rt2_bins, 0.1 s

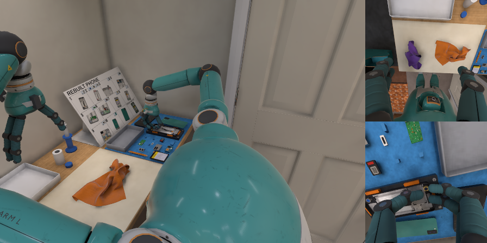R 451 -530 20, 0 0 -100, 98 -18 0, 8, tips 0 -13 129, 12 12 131, -12 11 130. L 480 45 313, 0 0 -100, 0 -100 0, 126, tips 0 75 145, 12 -74 147, -12 -74 147. Base. Camera -37 379 664, 29 -81 -50, -94 -34 2

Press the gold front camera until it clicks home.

0 128 128 129 128 128 128 238 128 128 128 128 128 128 128 128 128 128 128 128 128 128 128 0 128 128 128 128 128 128 128 128 128 128 128 128
